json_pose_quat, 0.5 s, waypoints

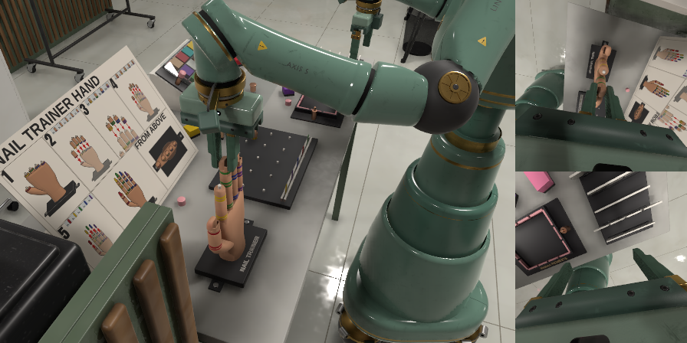R 365 -190 107, 0 0 -100, 0 -100 0, 110. L 344 587 251, 0 0 -100, 99 17 0, 16. Base. Camera 46 1017 693, 36 -65 -67, -87 -49 1
{"right": {"position": [0.365, -0.190, 0.107], "rotation": [0.000, -1.000, 0.000, 0.000], "gripper": 0.110}, "left": {"position": [0.344, 0.587, 0.251], "rotation": [0.000, -0.643, -0.765, -0.001], "gripper": 0.016}, "base": [0.000, 0.000, 0.000]}

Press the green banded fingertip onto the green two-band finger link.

{"right": {"position": [0.366, -0.189, 0.107]}, "left": {"position": [0.343, 0.586, 0.250], "rotation": [0.002, -0.643, -0.765, 0.004], "gripper": 0.028}}
